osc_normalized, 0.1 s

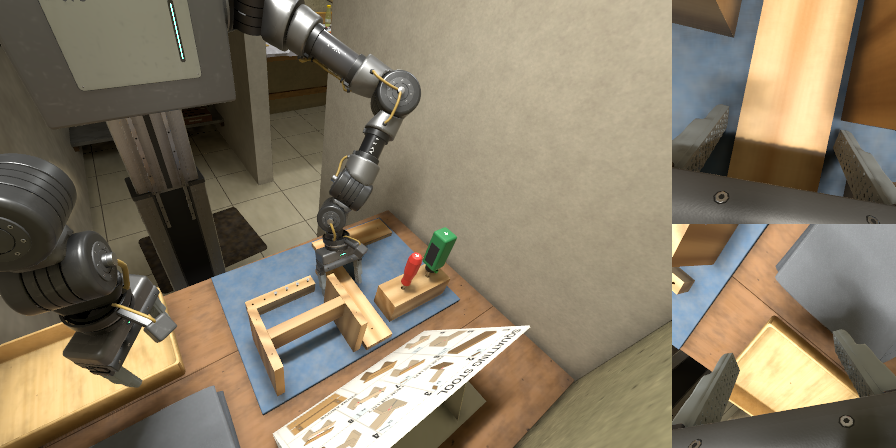R 528 -156 240, -4 10 -99, 76 -64 -10, 85. L 484 275 30, 39 -4 -92, -10 -100 0, 94. Base. Camera 850 -86 723, -56 48 -68, 58 81 9

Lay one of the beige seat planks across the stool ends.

[0.000, 0.000, 0.000, 0.000, 0.000, 0.000, -0.54, 0.000, 0.000, 0.000, 0.000, 0.000, 0.000, 0.01, 0.000, 0.000, 0.000]
